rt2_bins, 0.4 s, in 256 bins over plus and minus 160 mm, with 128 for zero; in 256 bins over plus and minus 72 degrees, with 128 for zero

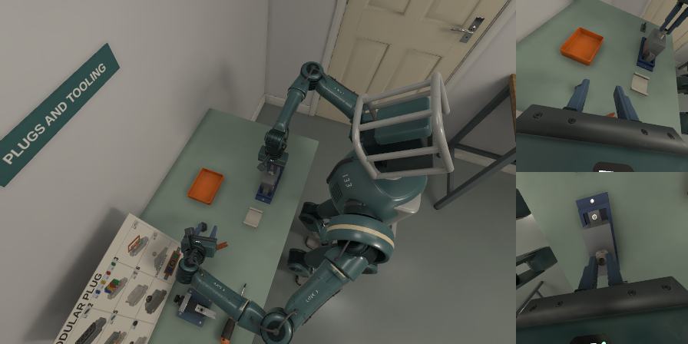R 380 -61 114, 0 0 -100, 100 -3 0, 17. L 524 267 127, 14 -81 -57, -98 -18 1, 44. Base. Camera 257 521 1096, 15 -48 -86, -94 -33 2

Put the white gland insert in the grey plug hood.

0 128 127 116 128 128 128 255 128 128 128 128 128 128 152 128 128 128
